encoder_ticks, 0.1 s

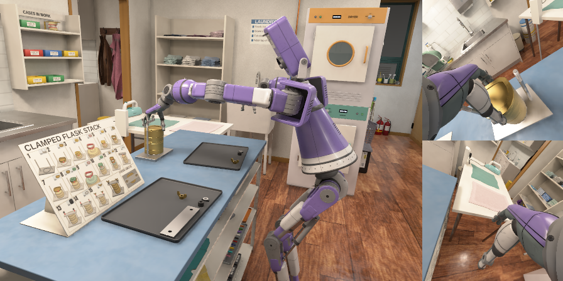R joints 100 85 -74 98 70 -60 35, 507 -482 168, 1 2 -100, 95 -30 1, 96, tips 15 -9 124, 24 103 125, 6 103 125, -10 40 66. L joints 122 31 -111 52 83 -49 39, 727 275 156, 2 0 -100, -98 -18 -2, 84, tips 16 5 125, 24 -94 125, 6 -94 125, -10 -43 56. Torso joints 449. Base. Camera -266 1465 536, 46 -84 -28, -87 -49 4
3188,3018,1207,3162,2839,1363,2451,96,15,-9,124,24,103,125,6,103,125,-10,40,66,3437,2405,785,2639,2993,1486,2488,84,16,5,125,24,-94,125,6,-94,125,-10,-43,56,449,0,0,2048

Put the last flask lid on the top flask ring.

3188,3018,1207,3163,2839,1363,2451,96,15,-9,124,24,103,125,6,103,125,-10,40,66,3436,2405,785,2639,2991,1487,2489,89,15,7,124,24,-97,125,6,-97,125,-10,-42,56,449,0,0,2048
